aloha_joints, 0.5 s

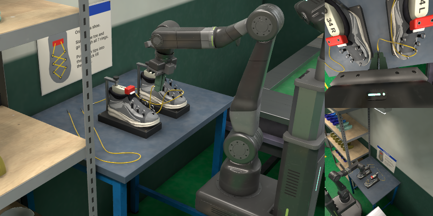R joints -12 3 95 -1 73 18, 424 6 142, 15 1 -99, -9 -100 -3, 4. Torso joints 302. Base. Camera -530 1361 859, 51 -74 -44, -82 -58 3
[-0.208, 0.058, 1.658, -0.020, 1.277, 0.308, 0.04, 0.302, 0.000, 0.000, 0.000]

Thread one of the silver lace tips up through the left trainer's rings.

[-0.222, 0.081, 1.952, -0.008, 1.087, 0.220, 0.00, 0.302, 0.000, 0.000, 0.000]
